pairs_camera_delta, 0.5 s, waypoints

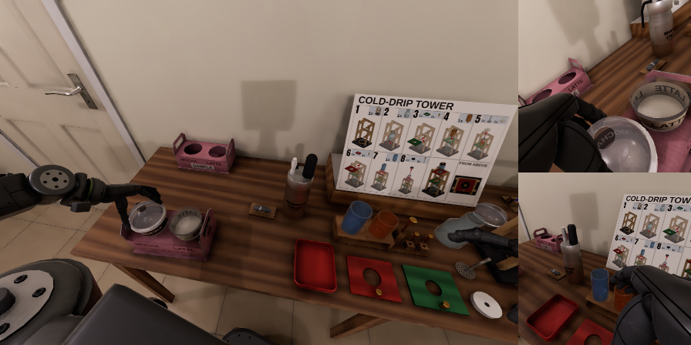R 364 168 332, -65 55 53, -2 -71 70, 81, tips 13 -23 96, 18 101 97, 3 102 98, -11 102 95, -24 98 78. L -316 108 547, 27 79 55, -53 60 -60, 81, tips 14 13 102, 19 -83 106, 4 -86 104, -10 -83 102, -23 -81 89. Base. Head 22 45. Camera 597, 0 -70 -71

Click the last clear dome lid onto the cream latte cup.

R: position x=+0 y=+0 z=+0 rotation rx=+0.0 ry=-0.1 rz=+0.1 thumb thumb_x=-1 thumb_y=-1 thumb_z=+0 index index_x=+0 index_y=+1 index_z=-1 middle middle_x=+0 middle_y=-1 middle_z=+0 ring ring_x=+0 ring_y=+0 ring_z=+0 little little_x=+0 little_y=+0 little_z=+0 | L: position x=+9 y=-39 z=-57 rotation rx=-2.7 ry=+4.2 rz=+0.3 thumb thumb_x=-1 thumb_y=+9 thumb_z=-6 index index_x=-1 index_y=-18 index_z=-9 middle middle_x=+0 middle_y=-16 middle_z=-7 ring ring_x=+0 ring_y=-20 ring_z=-8 little little_x=-1 little_y=-18 little_z=-13 | base forward=+0 left=+0 turn_left=+0.0
